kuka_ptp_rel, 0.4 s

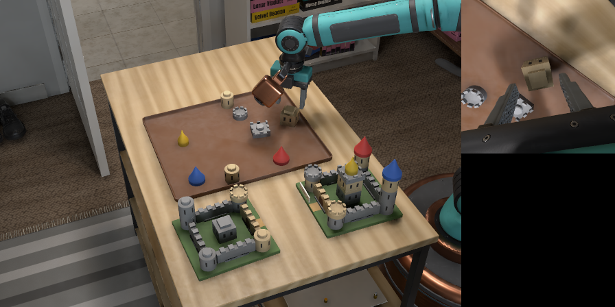R joints 29 0 107 0 74 -81, 571 -282 79, 0 0 -100, -78 62 0, 62. Camera 1100 1084 1165, -18 -73 -66, -96 27 -4

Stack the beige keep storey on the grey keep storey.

PTP_REL {A1 0.01, A2 0.79, A3 2.78, A4 0.00, A5 -3.57, A6 -0.01}
